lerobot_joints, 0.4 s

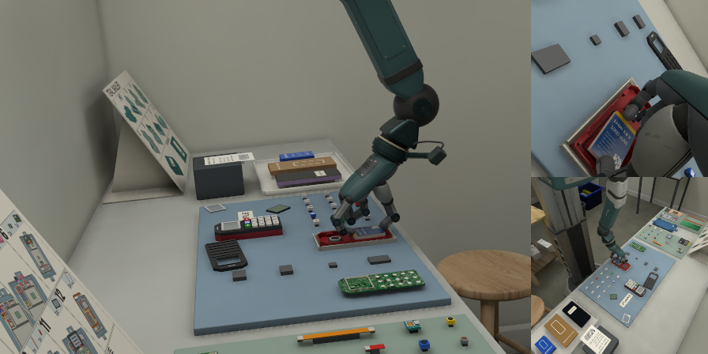R joints -8 93 110 -56 -12, 384 53 822, -4 -13 -99, 95 29 -8, 31, tips 17 15 110, 16 77 108, 6 45 63. Torso joints 951. Camera 462 1191 1249, 8 -96 -26, -99 -5 -9
{"j1.pos": -7.9, "j2.pos": 93.0, "j3.pos": 110.3, "j4.pos": -56.5, "j5.pos": -11.6, "grip.pos": 32, "thumb_x.pos": 17.2, "thumb_y.pos": 15.1, "thumb_z.pos": 110.0, "index_x.pos": 16.1, "index_y.pos": 76.9, "index_z.pos": 108.1, "middle_x.pos": 6.5, "middle_y.pos": 45.3, "middle_z.pos": 62.8, "t1.pos": 950.8}

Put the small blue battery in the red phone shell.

{"j1.pos": -7.7, "j2.pos": 93.3, "j3.pos": 109.8, "j4.pos": -56.1, "j5.pos": -11.5, "grip.pos": 17, "thumb_x.pos": 18.1, "thumb_y.pos": 28.1, "thumb_z.pos": 107.0, "index_x.pos": 17.9, "index_y.pos": 66.4, "index_z.pos": 105.3, "middle_x.pos": 6.5, "middle_y.pos": 45.4, "middle_z.pos": 62.8, "t1.pos": 950.8}
